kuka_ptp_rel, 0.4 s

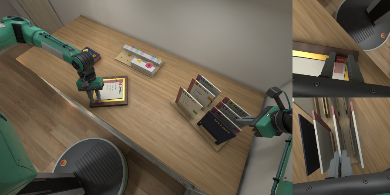R joints 79 51 -83 53 -69 81 -82, 718 -461 147, 4 44 -90, 99 -15 -3, 3. L joints 59 43 -86 119 83 -73 -60, 386 95 41, -28 -30 -91, -75 67 1, 26. Torso joints 663. Base. Camera 344 -337 659, 33 36 -87, 70 -71 -3

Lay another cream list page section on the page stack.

R: GRIP(0.1)
L: PTP_REL {A1 0.29, A2 1.49, A3 0.89, A4 -0.25, A5 1.27, A6 0.05, A7 -1.59}
L: GRIP(3.7)
